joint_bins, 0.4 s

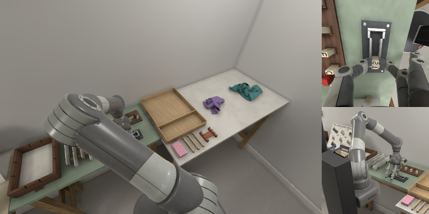R joints -49 52 -45 104 32 58 138, 567 138 905, -6 -1 -100, -99 -11 6, 16, tips 0 -21 175, 30 102 174, 0 18 178, -30 94 176. Torso joints 832. Camera 14 125 1702, 64 -27 -72, -39 -92 0

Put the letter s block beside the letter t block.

128 128 128 128 128 128 128 45 128 121 129 128 133 125 128 135 129 128 135 124 128
